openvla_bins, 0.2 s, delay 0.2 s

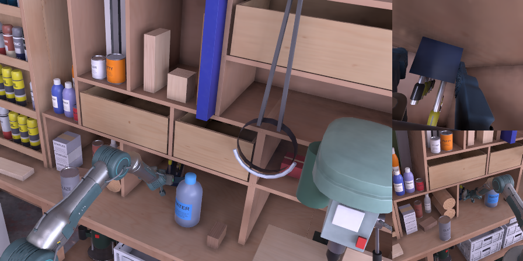R -158 239 1911, 9 7 99, -98 -14 10, 90. Camera 1204, 8 -87 -49

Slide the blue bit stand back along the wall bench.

126 131 124 129 130 130 255
